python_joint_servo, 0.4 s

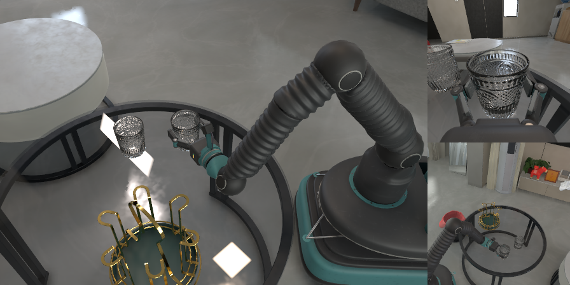R joints -16 35 117 72 -81 153, 666 -50 60, 59 -81 0, -81 -59 0, 78. Torso joints 52. Camera 562 736 855, 1 -68 -74, -100 -3 1
arm.servo_j([-0.286, 0.612, 2.038, 1.262, -1.411, 2.670])
arm.gripper.move(0.078)
torso.move(0.052)

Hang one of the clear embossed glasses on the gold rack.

arm.servo_j([-0.298, 0.545, 2.044, 1.268, -1.389, 2.548])
arm.gripper.move(0.061)
